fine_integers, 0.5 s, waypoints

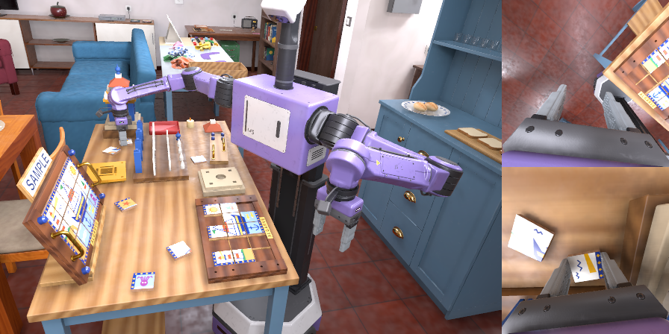R 280 -724 18, 0 0 -100, -39 -92 0, 55. L 339 420 192, 0 0 -100, -4 -100 0, 67. Base. Camera 979 725 733, -65 -59 -48, -70 71 6
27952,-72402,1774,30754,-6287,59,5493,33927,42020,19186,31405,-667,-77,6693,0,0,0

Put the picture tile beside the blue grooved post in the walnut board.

27978,-72408,10401,30840,-6303,36,4507,33936,42034,19181,31405,-667,-76,6693,-8,0,-1
